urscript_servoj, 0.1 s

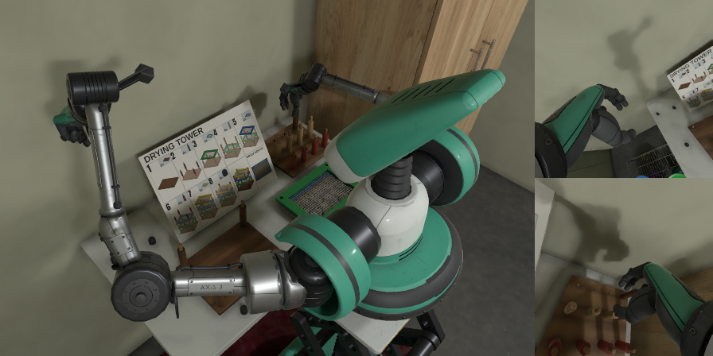R joints 61 55 -55 81 49 -64 39, 620 -370 177, 1 2 -100, 97 -26 0, 36, tips 15 21 124, 24 72 126, 6 73 125, -10 40 66, -22 39 60. L joints 98 58 -39 90 72 -112 20, 471 364 548, 0 1 -100, -100 0 0, 48, tips 15 -16 124, 24 -78 125, 7 -78 125, -10 -40 66, -22 -39 60. Torso joints 311. Base. Camera -228 598 1139, 49 -50 -71, -70 -71 2
servoj([1.0718, 0.9567, -0.9536, 1.4165, 0.8606, -1.1226, 0.6849]) # right
rq_move(158) # right
set_thumb([0.015, 0.021, 0.124]) # right
set_index([0.024, 0.072, 0.126]) # right
set_middle([0.006, 0.073, 0.125]) # right
set_ring([-0.010, 0.040, 0.066]) # right
set_little([-0.022, 0.039, 0.060]) # right
servoj([1.7127, 1.0177, -0.6831, 1.5653, 1.2544, -1.9478, 0.3530]) # left
rq_move(129) # left
set_thumb([0.015, -0.016, 0.124]) # left
set_index([0.024, -0.078, 0.125]) # left
set_middle([0.007, -0.078, 0.125]) # left
set_ring([-0.010, -0.040, 0.066]) # left
set_little([-0.022, -0.039, 0.060]) # left
set_torso([0.311])
set_base([0.000, 0.000, 0.0000])

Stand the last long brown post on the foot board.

servoj([1.1279, 0.8908, -0.9428, 1.1854, 0.8707, -1.0756, 0.5891]) # right
set_thumb([0.015, 0.021, 0.125]) # right
rq_move(128) # left
set_thumb([0.015, -0.015, 0.124]) # left
set_index([0.024, -0.079, 0.125]) # left
set_little([-0.021, -0.039, 0.060]) # left
set_base([0.000, 0.000, -0.0001])
